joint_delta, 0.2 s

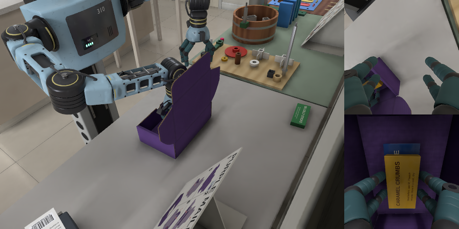R joints 81 16 -95 84 82 -82 -111, 470 -10 834, 0 -1 -100, -100 -2 0, 54, tips 19 -34 131, 19 36 131, -19 36 131, -19 -35 131. L joints 108 64 -104 121 -79 84 113, 403 218 958, -1 -8 -100, 55 83 -8, 81, tips 19 48 131, 19 -49 131, -19 -49 131, -19 49 131. Torso joints 661. Base. Camera 903 -520 1486, -49 55 -67, 79 61 -8

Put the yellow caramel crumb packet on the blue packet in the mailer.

R527508520520522470506515t500491500i500506500m500506500r500491500 L490452483390452484286480t500489500i500511500m500512500r500489500 B500500500
